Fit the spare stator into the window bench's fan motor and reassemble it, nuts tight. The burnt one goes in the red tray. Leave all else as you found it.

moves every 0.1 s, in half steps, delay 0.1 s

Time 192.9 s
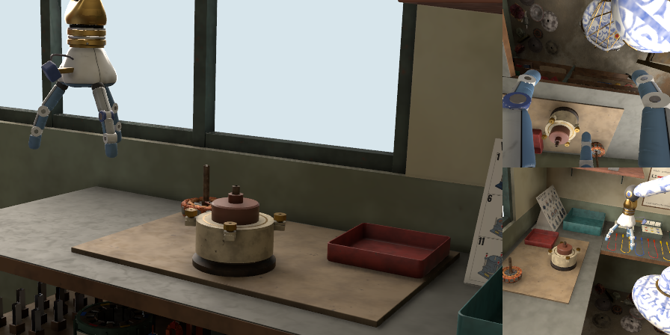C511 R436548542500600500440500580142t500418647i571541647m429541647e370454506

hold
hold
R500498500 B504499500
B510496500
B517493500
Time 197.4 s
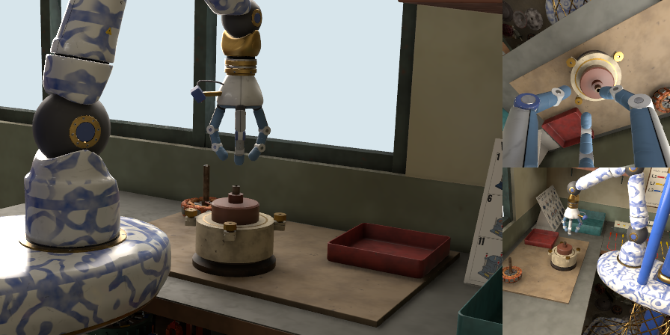C511 R495561595500600499499501600045t500467646i525515646m475515646e453458539

R492526532502510501500t500501500i499500500m501500500
R495528525t500511498i491495497m509495497
R498526517501502498500t500501501i502501501m498501501
R498514508t500502500i499499500m501499500
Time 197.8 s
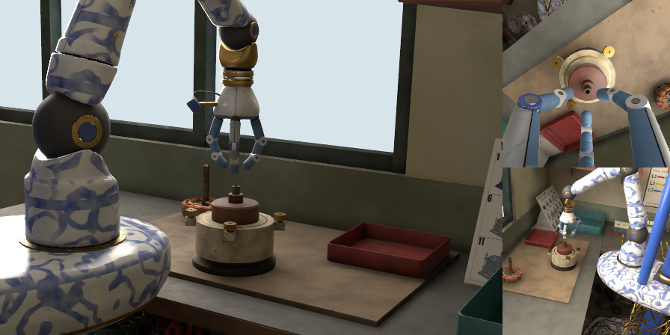C511 R494567600500600500504500600034t500472646i520512645m480512645e457460543

R499504502t500498501i506503502m494503502
hold
hold
R499500497 B501501500
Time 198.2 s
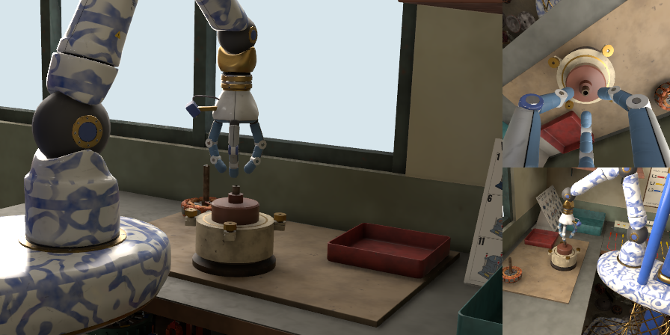C511 R494567600500600500504500600043t500470646i525515647m474515647e457460544

R496500491 B503502500
R496500486 B506504500
R496500482 B508505500
R495498484 B507506500
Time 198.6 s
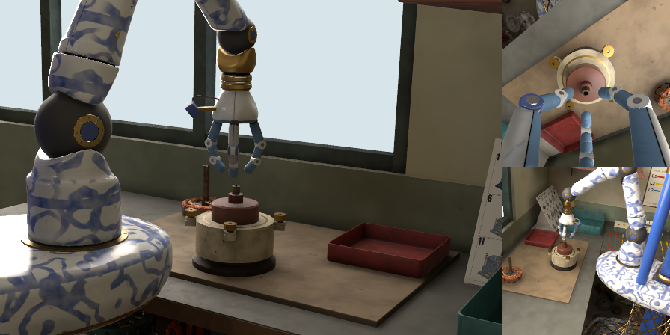C511 R494568600500600500504500600044t500470646i526515647m474515647e457459544

R495498488 B505504500
hold
hold
hold
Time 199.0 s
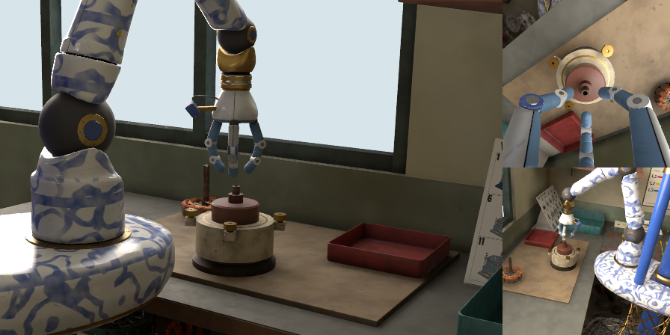C511 R494567600500600500504500600044t500470646i526515647m474515647e456459545

R500500500
hold
hold
hold
R502510501
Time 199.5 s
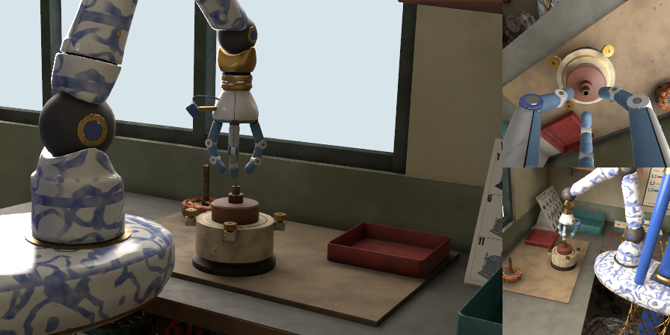C511 R494567600500600500504500600044t500470646i526515647m474515647e456459545

R504520500
R504532500
R502540501
R502542501
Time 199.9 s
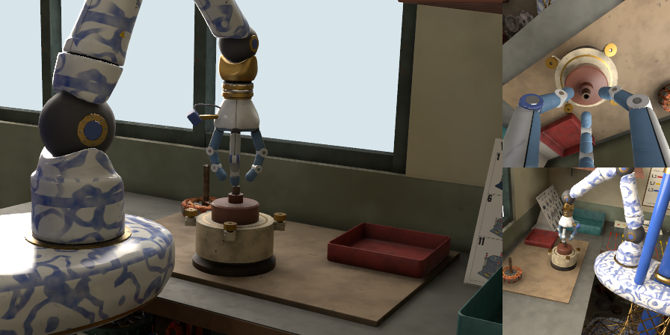C511 R494574600500600500504500600044t500470646i526515647m474515647e459460548

R502538501
R500530500
R500520500
R500510500
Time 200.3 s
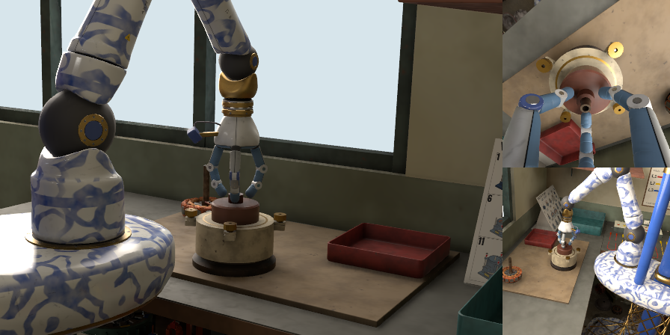C511 R494580601500600500504500600044t500470646i526515647m474515647e463462551

hold
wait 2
R499500497t500505500i496498500m504498500
R499500497500498500500
Rt500505500i495497500m505497500
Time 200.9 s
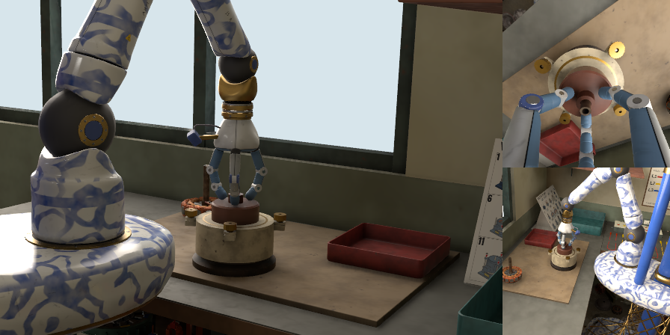C511 R494581600500600500504500600040t500473647i524514647m476514647e463462551

R500500500500500500500t500505500i496497500m505497500
Rt500505500i496497500m504497500
Rt500505500i495497500m505497500
Rt500505500i495498500m505497500
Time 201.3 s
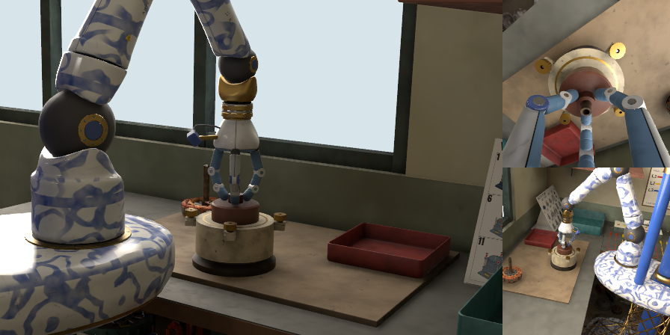C511 R494581600500600500503500600028t500479647i519511647m481511647e463462551

Rt500501499i499500499m502499499
Rt500508496i489494494m511494494
R500498500t500516491i479488487m521488487
R500486500t500521489i474485483m526485483
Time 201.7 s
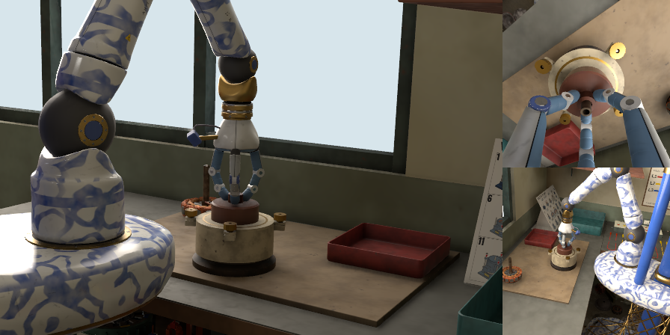C511 R494581600500600500503500600024t500481646i517510646m483510646e463462551

R500474500500502500500
R500458500
R500446500500504500500
R500438500500506500500
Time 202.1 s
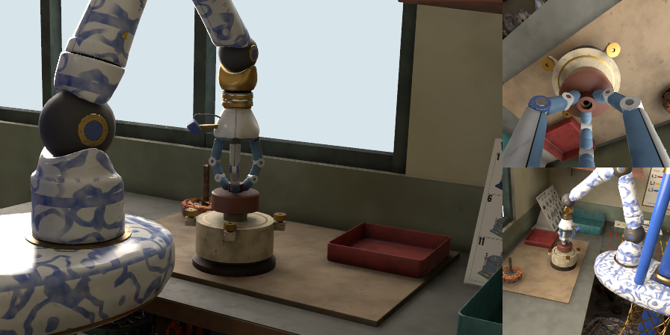C511 R494573600500600500505500600023t500481646i517510646m483510646e459460547

R500440500500508500500
R499448506499510502500
R497462514499510502500
R492480535500512500500
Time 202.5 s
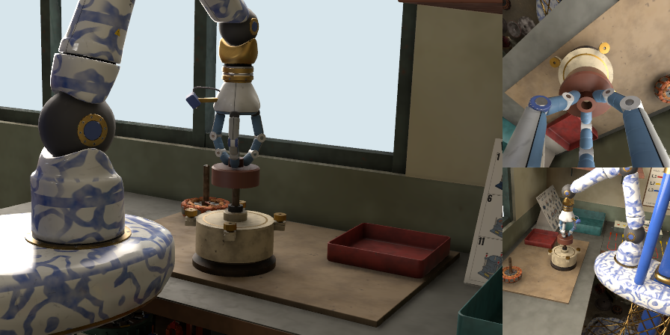C511 R494562602500600500511500599023t500481646i517510646m483510646e455458544

R486494554500514500500
R481508576500514500500
R478520589500514500500
R478532593502514501500
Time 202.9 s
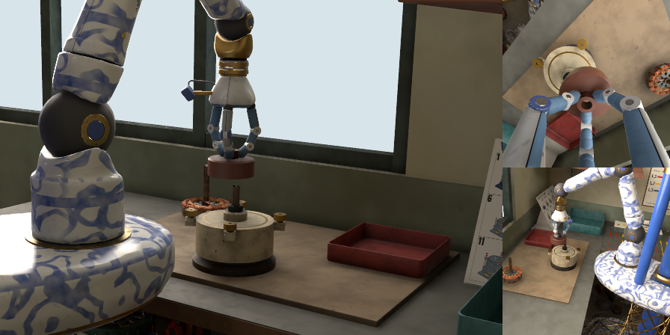C511 R491563616500600499522501598023t500481646i517510646m483510646e459462553

R477542595502514501500
R477554590503512499500
R480562582503512499500
R482574570503512499500
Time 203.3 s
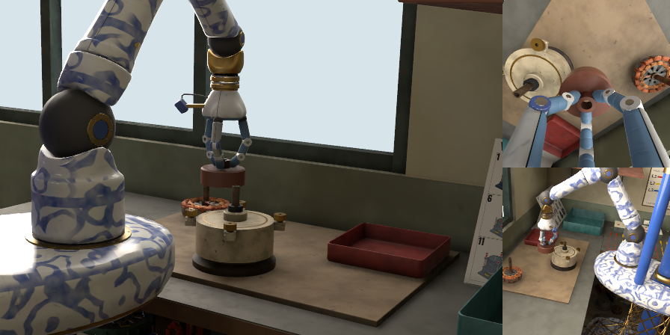C511 R486573635500600499531501595023t500481646i517510646m483510646e464471569

R486584559503510499500
R489592544503508499500
R492592530503506499500
R498582515
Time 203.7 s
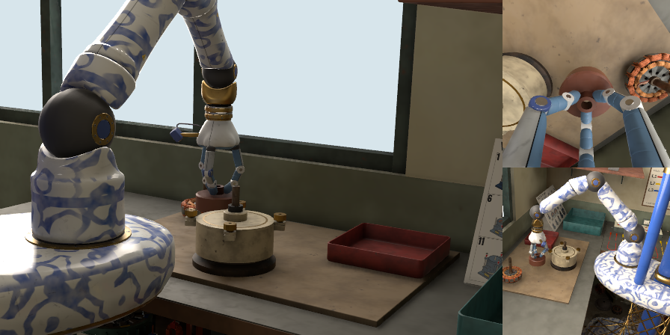C511 R484592645500600500537501593023t500481646i517510646m483510646e466483582

R499568506500502500500
R500548500
R500532500
R500514500503500499500
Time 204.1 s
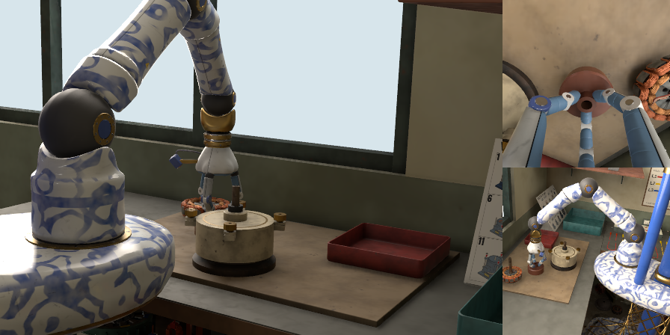C511 R484603646500600499538501593023t500481646i517510646m483510646e468488586

hold
hold
Rt500515493i481488489m520489489
R501500498500502500500t500505498i493496497m507496497
Rt500499500i500501500m499500500
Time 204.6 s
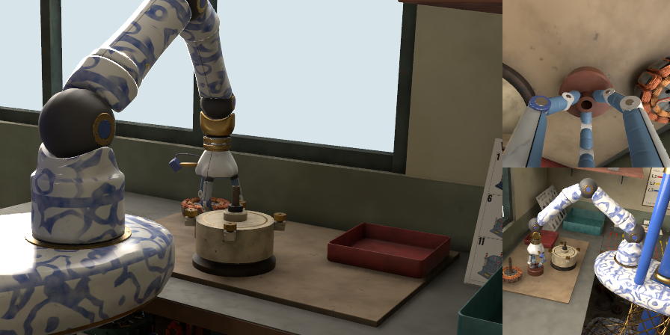C511 R484603646500600500538500593023t500481646i517510646m483510646e468488586

R500498500500502500500t500499500i501501500m499500500
R500496500500502500500t500499500i501501500m499501500
R500490500500502500500t500498500i502501500m499501500
R500476500500502500500t500494500i505502500m495503500
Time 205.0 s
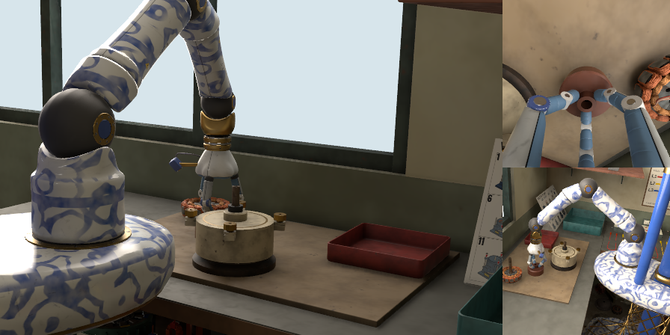C511 R484603646500600500539500592028t500479646i519511646m481511647e468488586

R499462497500504500500t500493500i506503500m494504500
R503450486500506500500t500494500m495503500
R508442470500510500500
R513434452500516500500
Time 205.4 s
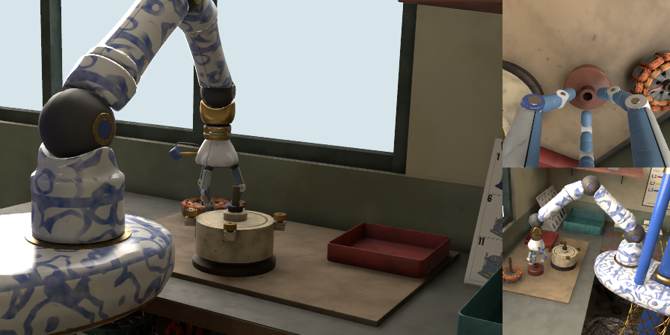C511 R484594644500600500543500590041t500472646i525514646m475514647e466481581

R516432438499520502500
R516432429499522502500
R519436424497522501500
R519440419498522499500
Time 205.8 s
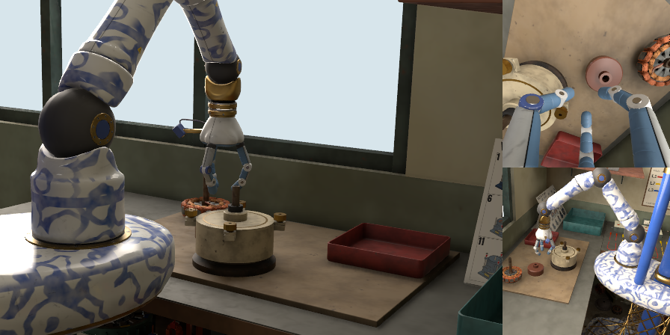C511 R487580631500600501555499583043t500471646i525514646m475515647e463470567

R520448418500522500500
R522454414499522502500
R521464416497520501500
R519478424497516501500
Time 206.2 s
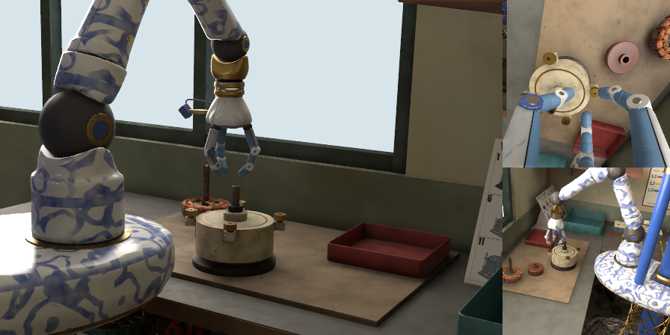C511 R491570613500600501568499573043t500471646i525514646m475515647e457461553

R515490435497512501500
R513504455
R508512473
hold
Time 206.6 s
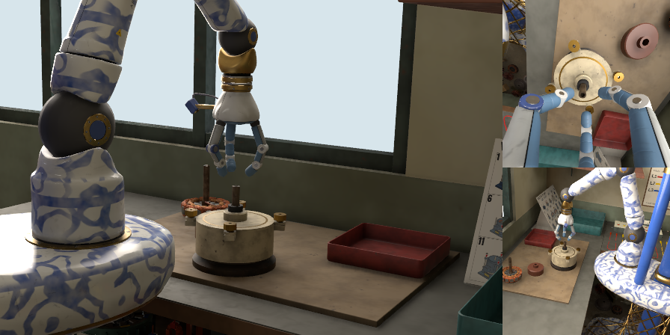C511 R494569601500600500573500568043t500471646i525514646m475515647e455459548

R500504496
hold
R500500500
R500500500
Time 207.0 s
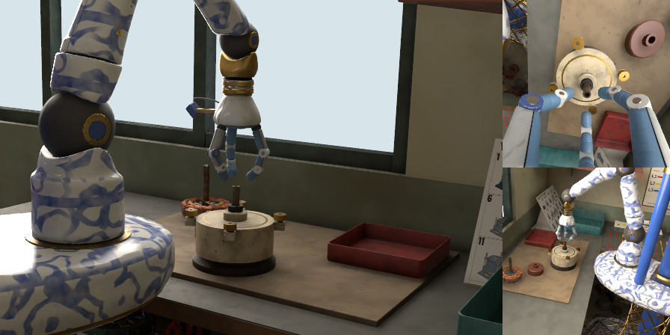C511 R494570600500600500573500568043t500471646i525514646m475515647e455459548

R500510500
R502524501
R502538501
R500548500
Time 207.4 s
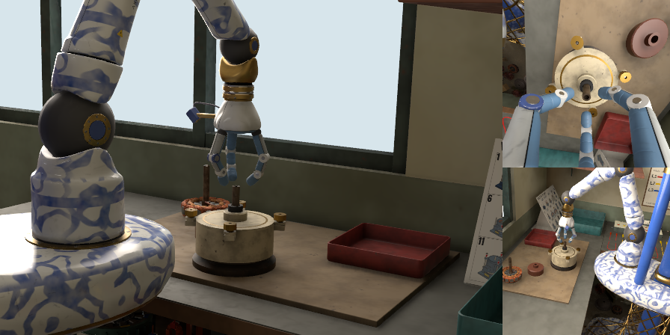C511 R494574600500600500573501568043t500471646i525514646m475515647e458461550

R500552500
R500548500
R500536500
R500524500
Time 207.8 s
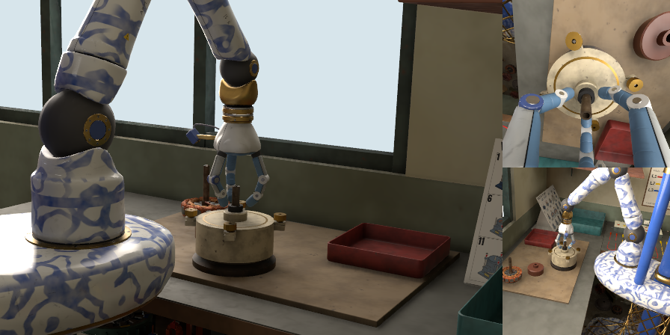C511 R494584600500600500573501568043t500471646i525514646m475515647e462463555

R500514500
hold
hold
hold
R500498500t500504500i496498500m504497500
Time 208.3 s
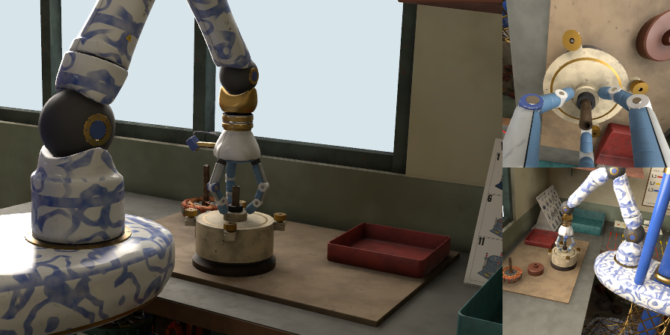C511 R494586600500600500573500568043t500471646i525514646m475515647e462464556

R500496500
Rt500504500i496498500m504497500
Rt500504500i496498500m504498500
Rt500504500i496498500m504498500
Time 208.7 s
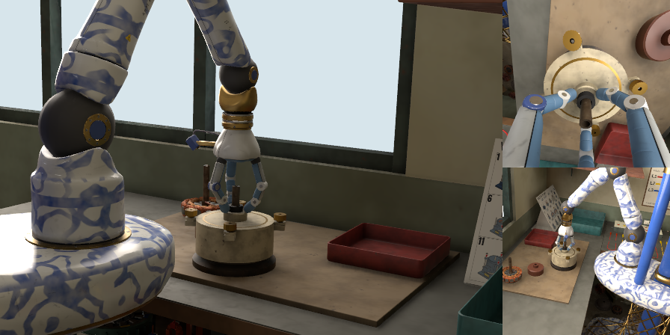C511 R494586600500600500573500568032t500476646i521512646m479512647e462464556

Rt500504500i496498500m504498500
Rt500504501i499499500m500500499
Rt500501500i497498499m504498499
Rt500504497i492496496m508495496
hold
R498500499t500504498i493496497
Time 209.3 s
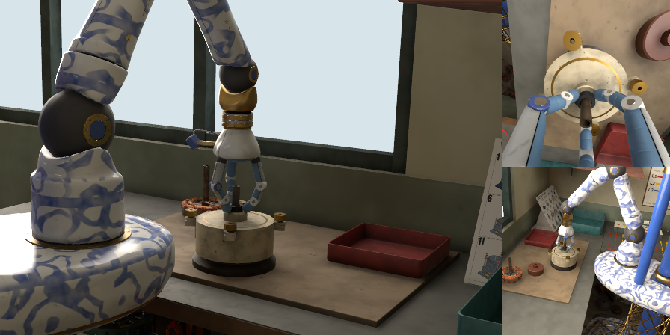C511 R495585600500600500573500568027t500479646i518510646m481511646e462464555

R498496499t500505499m508496497
R500494500t500505498i493496497m508496497
R500494500t500506497i492495496m509495496
R500492500t500507497i490494496m510494496
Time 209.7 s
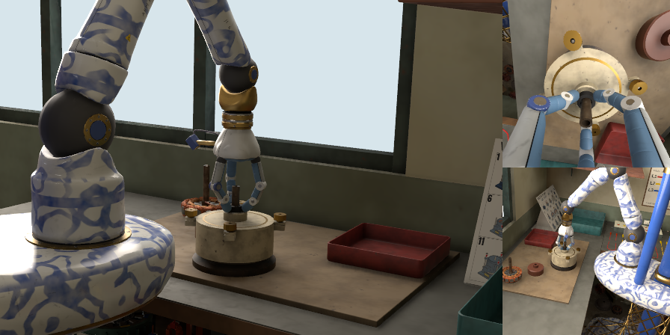C511 R494585600500600500573500568025t500479646i517510646m482510646e462464555

R500490500t500508497i490493495m511494495
R500490500i489493494m512493494
R500492500t500509496i488492493m513493493
R500490500t500510496i487492493m514492493
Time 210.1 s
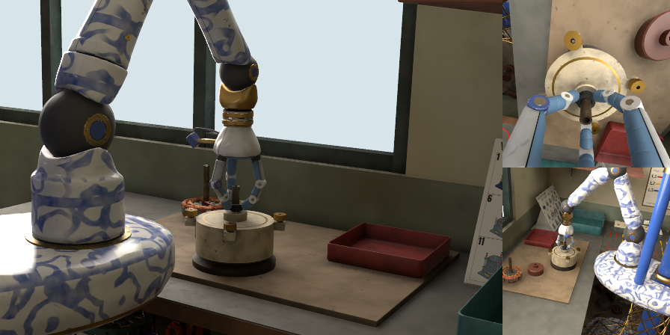C511 R495584600500600500573500568024t500480646i517510646m483510646e462463555

R498488499t500511495i486491492m514492492
R498484499t500512495i485491492m515491492
R498484499t500513494i484490491m516491491
Rt500514493i483489490m517490490
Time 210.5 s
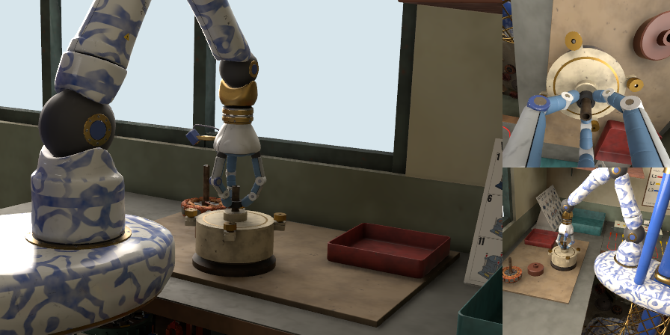C511 R494582600500600500573500568024t500480646i517510646m483509646e461463554

R500494500i482488489m518489489
Rt500515493i481488489m519489489
Ri480487488m520488488
R500494500t500516492i479487487m521488487
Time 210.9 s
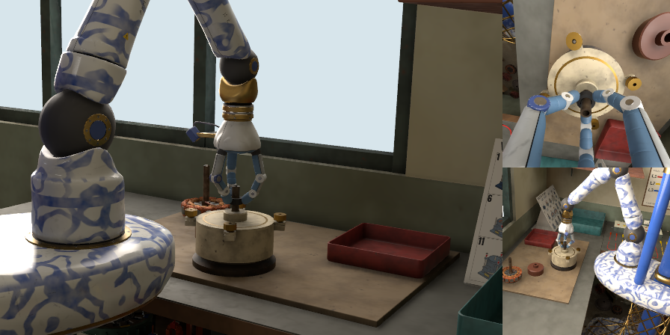C511 R494581600500600500573500568023t500480646i517510646m483509646e460462553

R500484500t500517491i479486486m522487486
R498472499t500518490i478486485m523487485
R498456499500502500500t500519490i477485485m524487485
R497448501500504500500
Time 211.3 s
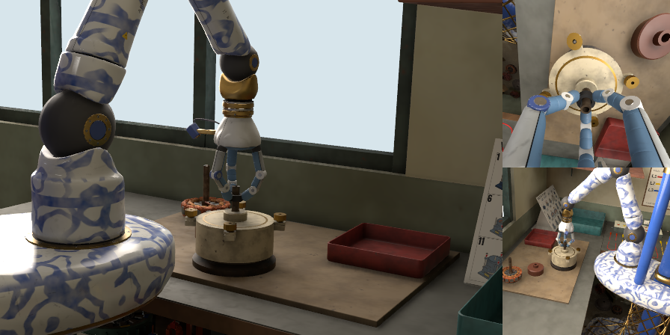C511 R494578600500600500573500568023t500481645i517510646m483509646e458461551

R493456508500506500500
R483470518500510500500
R471492532500516500500
R461512545500522500500
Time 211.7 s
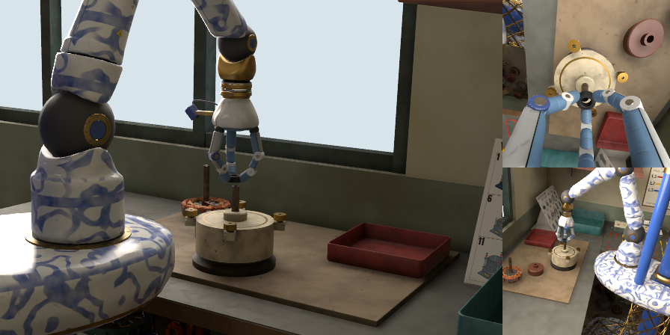C511 R492570603500600500577500564023t500481645i517510646m484509646e455460550

R449530559500526500500
R442536568500530500500
R437538573502532501500
R435540572502534501500
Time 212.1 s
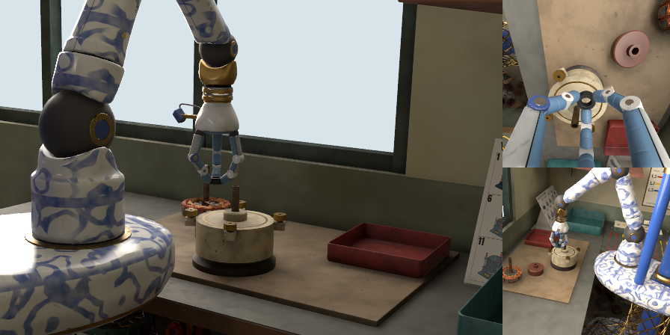C511 R481576616500600499588500547023t500481645i517510646m484509646e455464560

R435542572502534501500
R437544573502534501500
R438546571503532499500
R439548569503532499500
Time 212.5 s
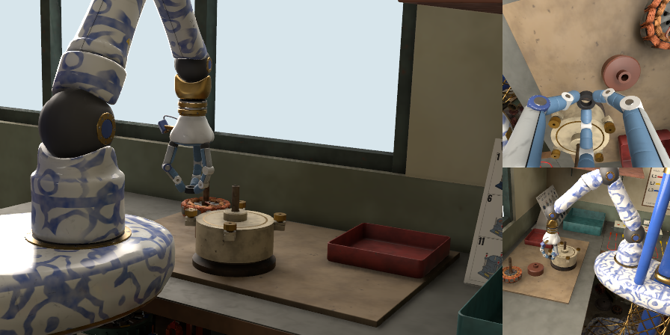C511 R468585631500600500597500524023t500481645i517510646m484509646e452471574

R439552569502530501500i477484484m523486485
R441554566502526501500
R448560561500522500500
R455562553502516501500
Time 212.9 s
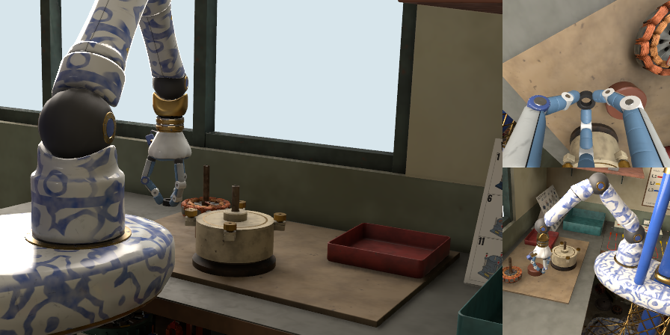C511 R456597646500600499600500503023t500480645i517509645m484509646e446482588

R468562537502510501500
R481558522503506499500
R492544510
R497530501
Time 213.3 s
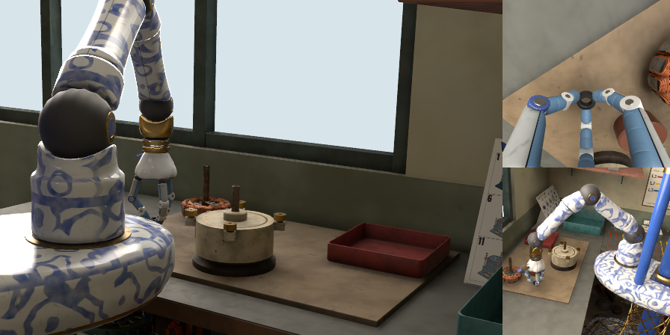C511 R450609653500600499600500496023t500480645i517509645m484509646e443491596

R500514500
hold
hold
Rt500514493i482488489m517489490
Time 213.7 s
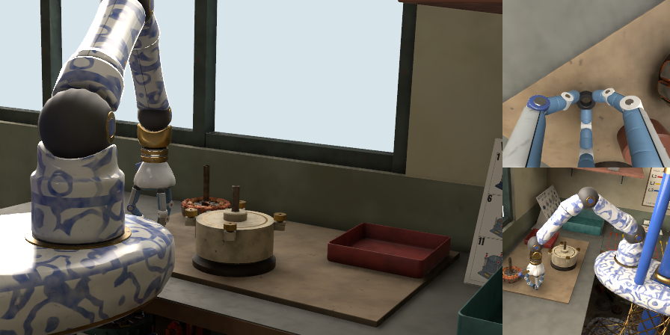C511 R449612653500600500600500496022t500480645i517509645m484509645e443492596

R501498498500502500500t500505498i493496497m506496497
Rt500499500i501500500m500501500
R500498500500502500500t500499500i501501500m499501500
R500496500500502500500t500499500i501501500m499501500
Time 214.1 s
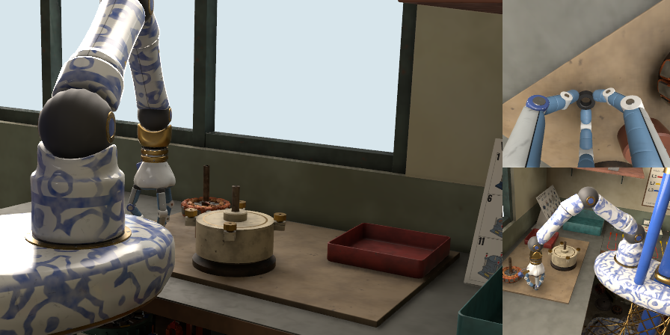C511 R449612653500600500600500495027t500478646i519510646m482510646e443492596

R502490501500502500500t500498500i501501500m498501500
R501476498500504500500t500496500i504502500m495503500
R503460495500508500500t500495500i504503500m495503500
R508446482500516500500i504502500
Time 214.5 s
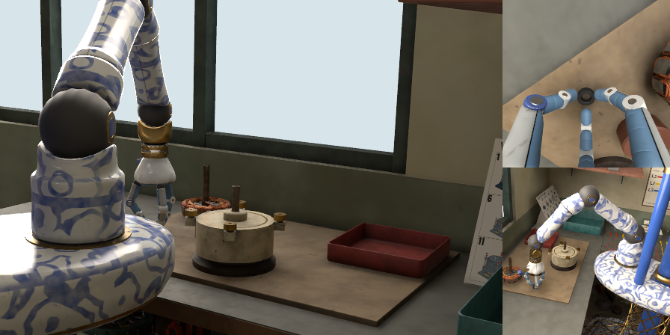C511 R450607653500600500600500491035t500474646i522512646m478513646e443489594

R518438464500524500500t500498501
R527436442500536500500i501501501
R536440426499544502500
R541448418497550501500
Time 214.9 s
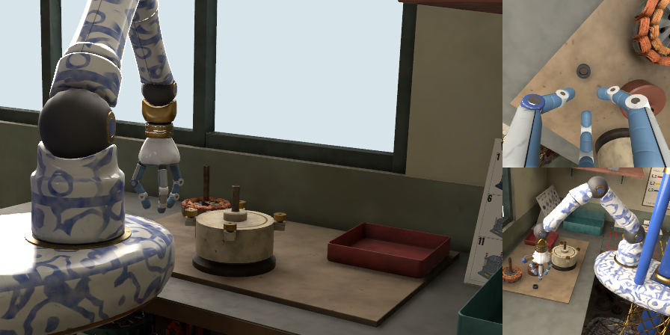C511 R455594642500600501595500468039t500472647i524514647m476514646e443476583

R541456413497554501500
R542460411498556499500
R543464410498556499500
R543468410498552499500
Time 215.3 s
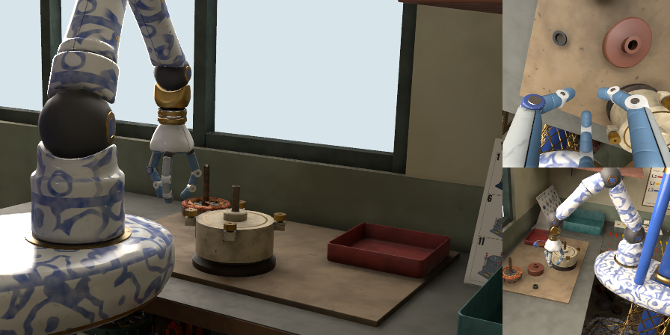C511 R463586623500600501575501433039t500472647i524514647m476514646e442466569

R542474411497548501500
R537482420497538501500
R531490435498526499500
R523500454498516499500
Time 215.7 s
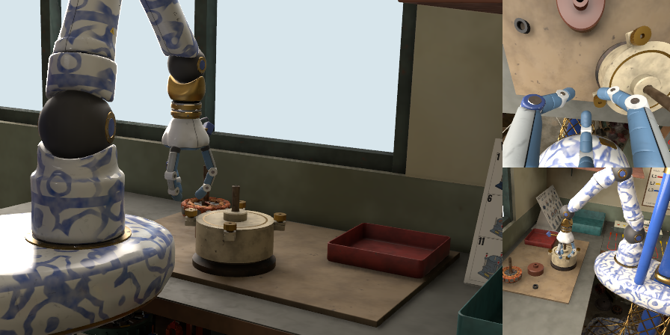C511 R471582606500600501553501415039t500472647i524514647m476514646e443460557

R515508469
R508508486
hold
hold
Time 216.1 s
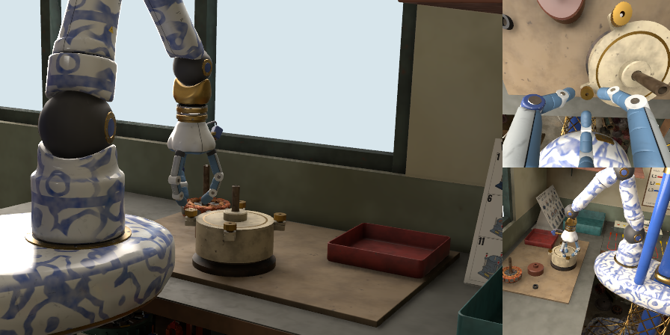C511 R473583602500600500550500414039t500472647i524514647m476514646e444460556

hold
R503508499t500502499i498499499
R503516499t500504499i495497498m504498499
R503522499t500502500i498499500m501499501
R501522498t500501500i498499500m502499500
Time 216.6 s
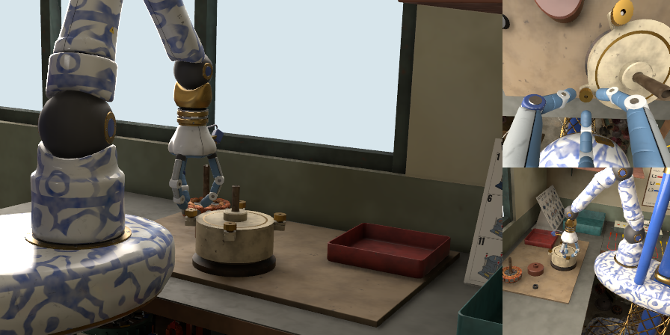C511 R473586602500600500550500414034t500475646i521512646m478513646e444461559

R500520500t500502499i497498499m503498499
R500516500t500500501i501500500m500500501
Rt500499501m499501501
hold
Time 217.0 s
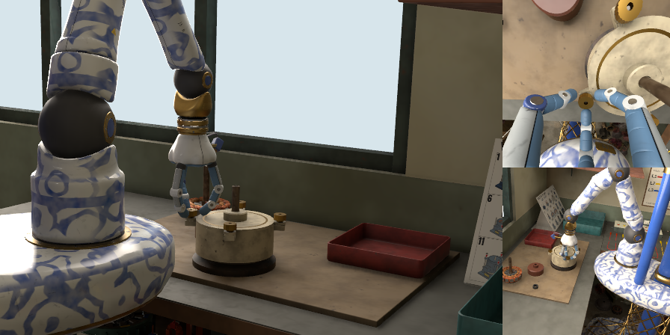C511 R473589602500600500550500414033t500475647i521512646m478512647e445462561

hold
R500502500t500506500i497498501m505497500
R500502500500498500500
Rt500506500i496498500m505497500
R498500499500496500500t500506500i495497500m505497500
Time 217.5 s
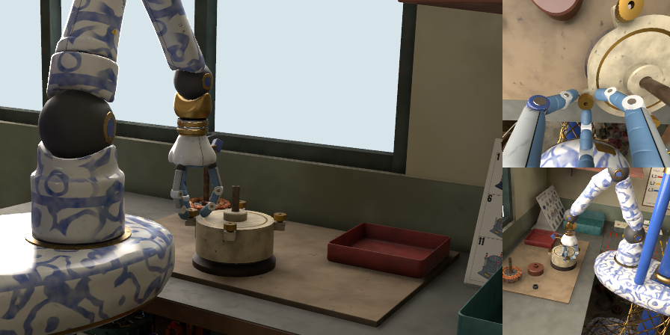C511 R473589602500600500551500414026t500480647i519511647m482511647e445462561

R498500499500490500500t500501500i495497500m505497500
R501500498500486500500i495497500m501499499
R501500498500476500500t500505498i497499498m504497498
R500502500500464500500t500511496i492496496m511495495
